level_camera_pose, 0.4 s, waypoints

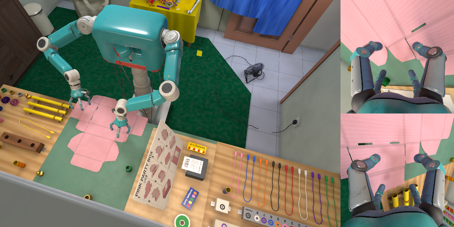R -593 1173 676, 4 86 -51, -89 -20 -40, 92, tips 0 -53 123, 53 0 123, 0 53 123, -52 0 123. L -312 1184 498, -22 93 -30, 6 32 94, 84, tips 0 49 123, 48 0 123, 0 -48 123, -49 0 124. Base. Camera 1253, 1 88 47, 100 -1 0
R352793419504586449411480460092t500500500i500500500m500500500r500500500 L422796375478593470506532594084t500500500i500500500m500500500r500500500 B500500500

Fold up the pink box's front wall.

R369793432521578441412489454092 L412799385486598488550517585085t500501500i499500500m500501500r499500499
